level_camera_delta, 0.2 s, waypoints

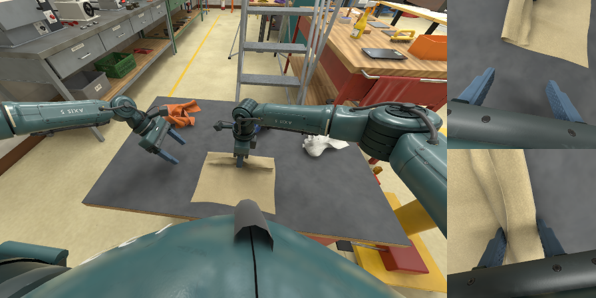R 61 490 379, -1 100 0, 13 0 99, 46. L -158 443 377, 61 79 -7, -12 1 -99, 79. Base. Head 7 49. Camera 1305, 0 75 66, 100 0 0

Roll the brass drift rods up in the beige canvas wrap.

R500494498521500497495 B499500500
